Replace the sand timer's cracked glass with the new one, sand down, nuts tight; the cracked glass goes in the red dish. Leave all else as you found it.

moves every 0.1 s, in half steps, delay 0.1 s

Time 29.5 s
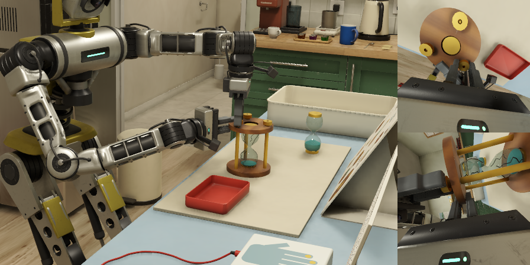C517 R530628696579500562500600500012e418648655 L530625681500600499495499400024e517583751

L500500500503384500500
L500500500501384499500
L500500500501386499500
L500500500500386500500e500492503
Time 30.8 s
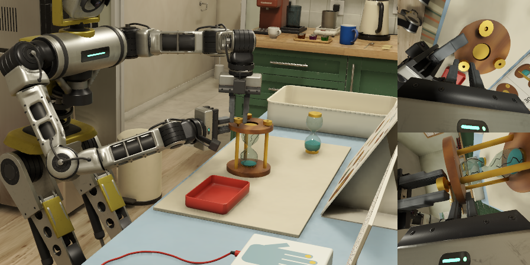C517 R530628696579500562500600500012e417648655 L530624681500600500599500488024e517581751

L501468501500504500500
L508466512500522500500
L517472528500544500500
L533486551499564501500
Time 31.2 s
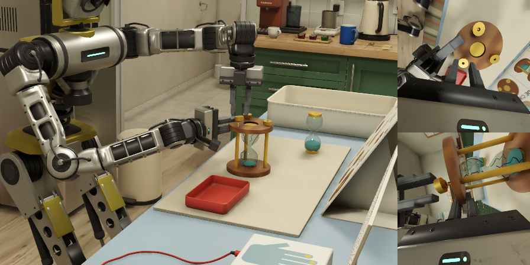C517 R530628696579500562500600500012e417648655 L531618683500600500597500476025e516579752

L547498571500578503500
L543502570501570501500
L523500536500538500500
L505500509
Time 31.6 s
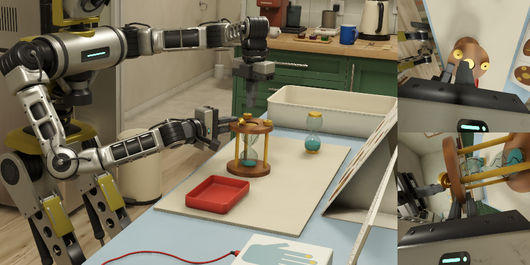C517 R530628696579500562500600500012e417648655 L540616696499600500574500433000e519579763

hold
R500500500 L500500500500500500540
L496500490500510500500
L488500473500524500500
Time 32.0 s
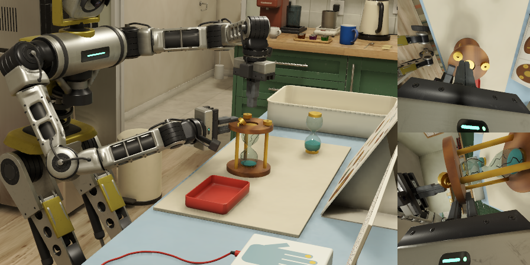C517 R530628696579500562500600500012e417648655 L540616696499600500572500431015e520579764

L480500455500540500500
L474500442499552499500
L475502447499548499500
L482502463501534499500
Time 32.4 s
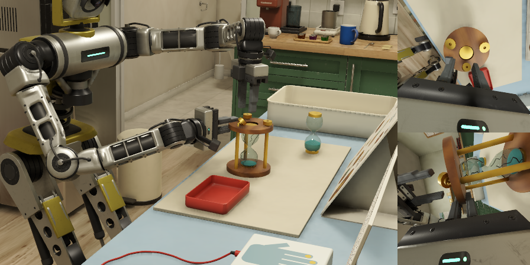C517 R530628696579500562500600500012e417648655 L535617686500600500547500412040e518578756

L491500478501520499500
hold
hold
hold
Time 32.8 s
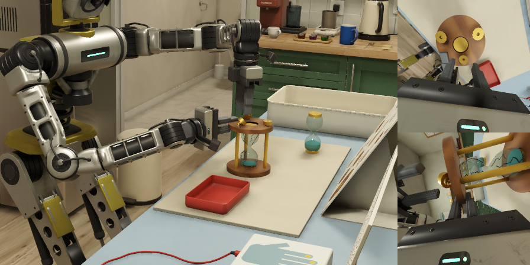C517 R530628696579500562500600500012e417648655 L533617682500600500535500406040e516578750

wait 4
L501500499
hold
hold
L500502500500500500494
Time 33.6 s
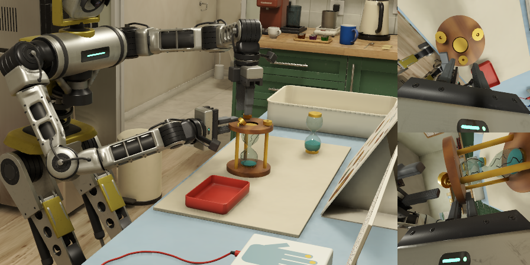C517 R530628696579500562500600500012e417648655 L534617682500600500535500406040e516578750

L499516501499502501500
L499530501499504501500
L500534500
L499528499
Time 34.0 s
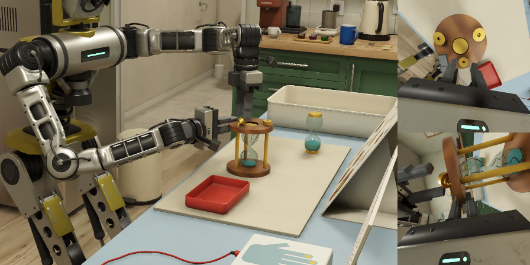C517 R530628696579500562500600500012e417648655 L534621682500600500534500406034e516580751

L500516500
hold
L500500500
L499500499500500500466
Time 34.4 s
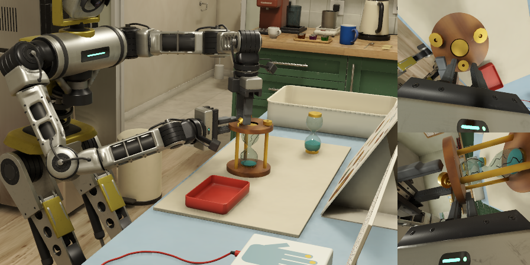C517 R530628696579500562500600500012e417648655 L534624682500600500534500406034e517582751

hold
L500500500
hold
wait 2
L500488500
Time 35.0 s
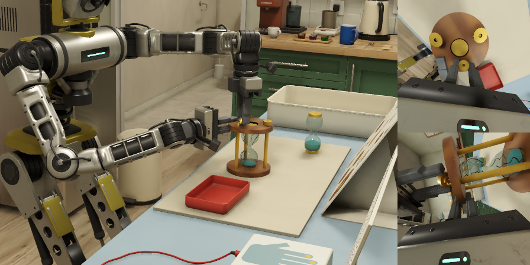C517 R530628696579500562500600500012e417648655 L534624682500600500534500406023e517582751

L500474500
L501460504500506497500
L507456513500510494500
L524472543498514486500
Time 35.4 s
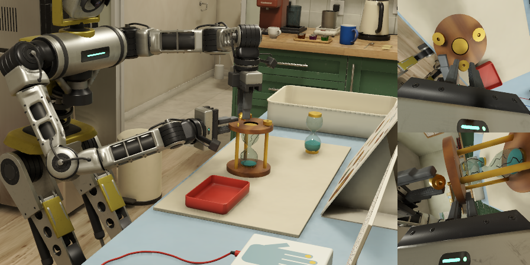C517 R530628696579500562500600500012e417648655 L534619682500600500532500405023e516579751

L541490574497518479500
L550502590497520473500
L550506590498520472500
L549510588498518469500
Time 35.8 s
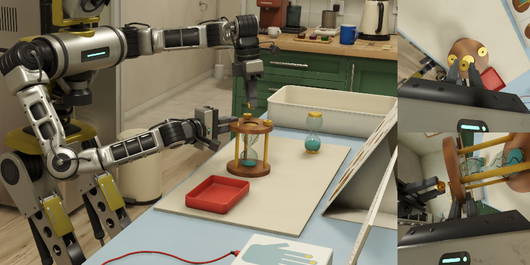C517 R530628696579500562500600500012e417648655 L541615696516599496519493402023e520578767

L548516587500518467500
L544530579501520466500
L540544567501520466500
L531564545504518466500
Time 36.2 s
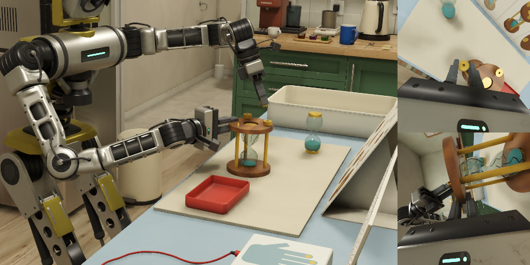C517 R530628696579500562500600500012e417648655 L552619715539592492502490401023e520581790

L522580529506518465500
L512590513504518466500
L507592505504516469500
L504592499504512475500e499534496
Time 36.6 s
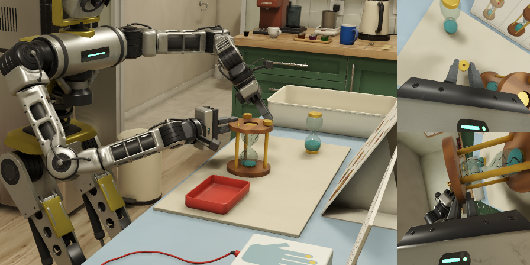C517 R530628696579500562500600500012e417648655 L557636722560579487486495401023e517589801

L501584499504508480500
L501564499
L500544500
L500528500500500500500
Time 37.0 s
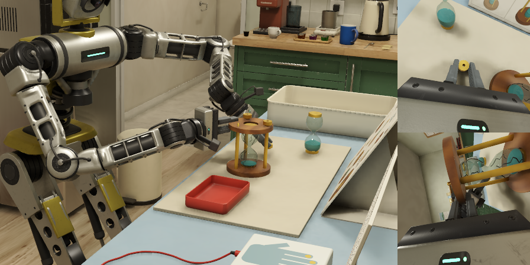C517 R530628696579500562500600500012e417648655 L558654722569570485480500402023e517597800

L501520501
L500510500
L500504500
hold
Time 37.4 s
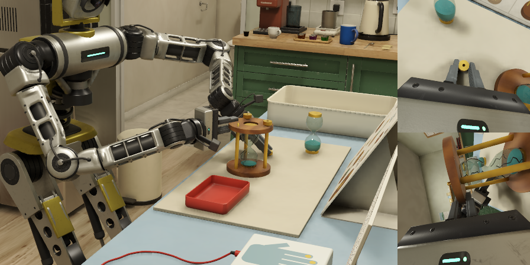C517 R530628696579500562500600500012e417648655 L558658722570570485480500402023e517599799

hold
L500500500500500500500
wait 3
L500500500500500500517
hold
hold
